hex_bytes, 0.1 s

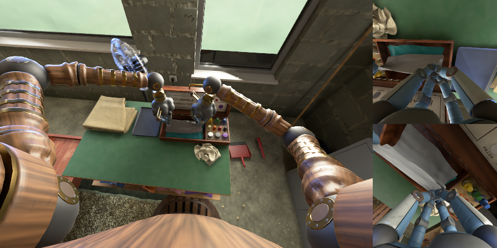R 79 732 473, -13 99 -6, 98 12 -13, 0, tips 0 -8 180, 10 0 181, 0 11 184, -10 2 183. L -115 733 489, 11 99 -9, -75 2 -66, 0, tips 0 11 181, 12 4 184, -1 -7 182, -11 1 182. Camera 1708, 0 85 53, 100 0 0

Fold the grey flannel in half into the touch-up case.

7B37FB7FF7FB7B57D3FFF80080080080080080080080080080080080082F8318027D481B7F6FFF800800800800800800800800800800800800
